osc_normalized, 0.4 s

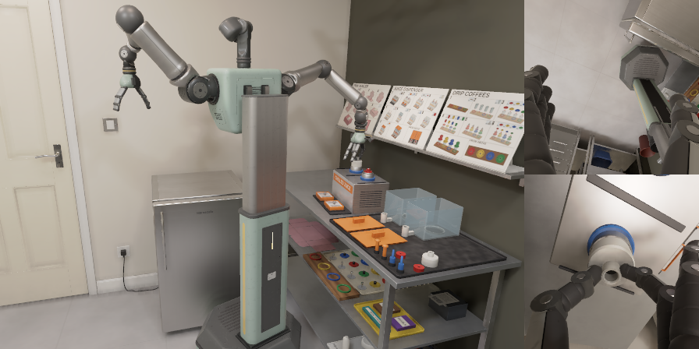R -35 -724 258, 1 1 -100, -6 100 1, 17, tips 0 -19 144, 23 84 143, 0 16 146, -23 87 141. L 392 399 564, 0 0 -100, 0 -100 0, 126, tips 0 76 145, 23 -74 147, 0 -74 147, -23 -74 147. Base. Camera -1363 932 728, 78 -57 -27, -59 -81 1

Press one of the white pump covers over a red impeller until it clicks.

[0.000, 0.002, -0.020, 0.000, 0.000, 0.000, 0.99, 0.000, 0.051, -0.021, 0.000, 0.000, 0.000, 0.000, -0.075, -0.038, 0.000, 0.000, 0.000, -0.002, 0.002, 0.000, 0.000, 0.000, 0.000, -1.00, 0.000, 0.000, 0.000, 0.000, 0.000, 0.000, 0.000, 0.000, 0.000, 0.000, 0.000, 0.000, 0.000, 0.000, 0.000]
